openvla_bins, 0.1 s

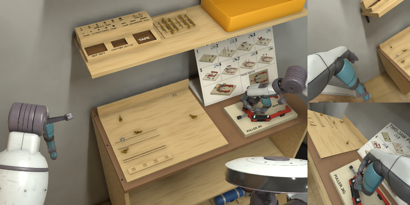R 432 31 1510, 2 69 72, -81 -42 42, 3, tips 24 40 133, 27 73 135, 9 54 86. L -340 114 1119, 2 69 72, 40 65 -64, 119, tips 22 14 152, 30 -130 154, 6 -130 154. Base. Camera 1195, -2 -69 -72

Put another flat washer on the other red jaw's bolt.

142 128 127 128 128 128 0 128 128 128 128 128 128 128 128 128 128 128 128 128 128 128 255 128 128 128 128 128 128 128 128 128 128 128 128
